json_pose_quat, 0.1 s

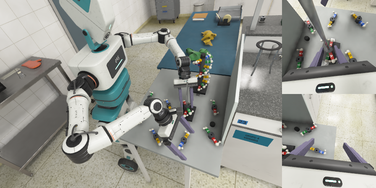R 552 -292 112, 52 -9 -85, -17 -99 0, 128. L 526 -30 67, 12 -52 -84, -97 -23 0, 46. Base. Camera 575 -639 780, -34 65 -68, 94 29 -20
{"right": {"position": [0.552, -0.292, 0.112], "rotation": [0.022, 0.958, -0.081, 0.276], "gripper": 0.128}, "left": {"position": [0.526, -0.030, 0.067], "rotation": [0.173, 0.752, -0.598, 0.219], "gripper": 0.046}, "base": [0.000, 0.000, 0.000]}

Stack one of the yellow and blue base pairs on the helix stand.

{"left": {"position": [0.524, -0.020, 0.078]}}
